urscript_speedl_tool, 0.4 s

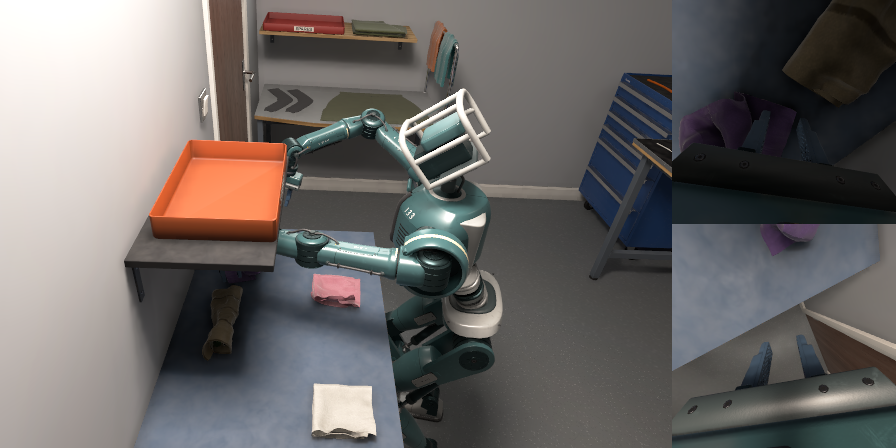R -145 917 1490, -18 98 3, -96 -18 20, 35. L -270 1005 1175, 4 100 1, -90 4 -44, 39. Base. Camera 1028, 3 56 83, 100 -6 0

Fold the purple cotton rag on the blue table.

speedl(in_tool([0.000, 0.000, 0.000, 0.00, 0.00, 0.00]), a=5) # right
rq_move(173) # right
speedl(in_tool([0.002, -0.004, 0.017, 0.00, 0.00, 0.00]), a=5) # left
rq_move(166) # left
set_base([0.000, 0.000, 0.000])
